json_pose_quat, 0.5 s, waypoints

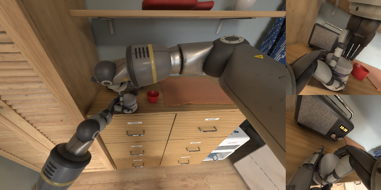R 603 52 64, 0 0 -100, 87 -49 0, 72, tips 14 -3 105, 17 82 105, 4 83 105, -11 79 102, -23 78 90. L 596 51 32, 38 -86 -34, -92 -35 -16, 81, tips 14 1 105, 19 -114 89, 2 -89 105, -12 -85 101, -23 -79 90. Camera 239 -4 364, 79 -5 -61, -6 -100 0
{"right": {"position": [0.603, 0.052, 0.064], "rotation": [0.001, -0.862, -0.507, 0.000], "gripper": 0.072, "thumb": [0.014, -0.003, 0.105], "index": [0.017, 0.082, 0.105], "middle": [0.004, 0.083, 0.105], "ring": [-0.011, 0.079, 0.102], "little": [-0.023, 0.078, 0.090]}, "left": {"position": [0.596, 0.051, 0.032], "rotation": [0.270, 0.644, -0.504, 0.508], "gripper": 0.081, "thumb": [0.014, 0.001, 0.105], "index": [0.019, -0.114, 0.089], "middle": [0.002, -0.089, 0.105], "ring": [-0.012, -0.085, 0.101], "little": [-0.023, -0.079, 0.090]}}

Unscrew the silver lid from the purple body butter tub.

{"right": {"position": [0.599, 0.053, 0.064], "rotation": [-0.001, -0.535, -0.845, 0.000], "gripper": 0.058, "thumb": [0.013, 0.033, 0.104], "index": [0.017, 0.060, 0.106], "middle": [0.004, 0.071, 0.105], "ring": [-0.010, 0.073, 0.102], "little": [-0.023, 0.079, 0.090]}, "left": {"position": [0.595, 0.050, 0.033], "rotation": [0.270, 0.643, -0.505, 0.509], "gripper": 0.075, "thumb": [0.012, -0.025, 0.105], "index": [0.020, -0.113, 0.090], "middle": [0.003, -0.071, 0.105], "ring": [-0.010, -0.074, 0.103], "little": [-0.024, -0.081, 0.090]}}
